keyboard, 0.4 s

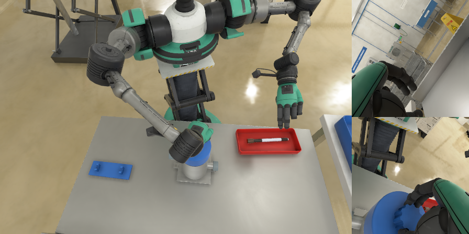R 13 600 286, -1 100 0, 38 1 92, 35, tips 14 21 124, 24 70 125, 6 72 125, -10 43 56, -22 41 51. L 340 619 361, 15 82 -56, 37 48 80, 32, tips 15 -23 125, 24 -70 125, 6 -70 125, -10 -40 66, -22 -39 59. Base. Camera 870, -7 83 55, 100 8 0

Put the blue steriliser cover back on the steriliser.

R> r1 w1 e46 x14
